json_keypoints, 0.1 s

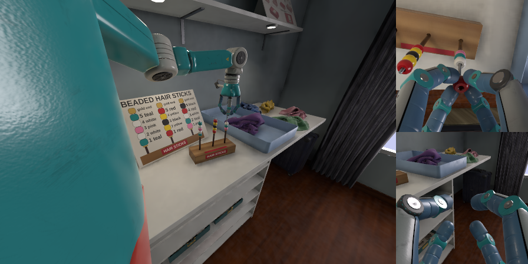R 321 -28 147, 85 53 0, 38 -61 -70, 30, tips 0 -22 123, 22 0 123, 0 21 123, -22 0 123. L 540 487 207, 0 1 -100, 68 73 1, 12, tips 0 11 123, 13 0 123, 0 -14 123, -12 0 123. Base. Head 58 28. Camera 124 77 408, 47 75 -47, 85 -53 0
{"right": {"points": [219.2, -92.3, 147.1, 311.3, -13.2, 163.8, 330.1, -43.3, 129.2], "thumb": [0.0, -21.7, 123.1], "index": [21.5, 0.0, 123.0], "middle": [0.0, 21.2, 123.2], "ring": [-21.5, 0.0, 123.0]}, "left": {"points": [539.7, 486.0, 327.3, 551.0, 498.8, 207.5, 529.3, 475.4, 207.2], "thumb": [0.0, 11.3, 122.9], "index": [13.2, 0.0, 122.7], "middle": [0.0, -14.0, 122.6], "ring": [-12.5, 0.0, 123.2]}, "base": [0.0, 0.0, 0.000], "head": [1.013, 0.488]}

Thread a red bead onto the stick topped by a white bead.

{"right": {"points": [219.3, -92.1, 147.0, 311.4, -13.1, 163.7, 330.2, -43.0, 129.2], "thumb": [0.0, -21.8, 122.8], "index": [21.3, 0.0, 123.2], "middle": [0.0, 21.5, 123.3], "ring": [-21.3, 0.0, 123.2]}, "left": {"points": [539.4, 486.7, 320.6, 546.7, 495.1, 200.7, 533.1, 480.4, 200.5], "thumb": [0.0, 6.9, 121.1], "index": [7.0, 0.0, 119.8], "middle": [1.0, -7.9, 119.7], "ring": [-7.2, -1.0, 121.0]}, "base": [0.1, 0.0, 0.000]}
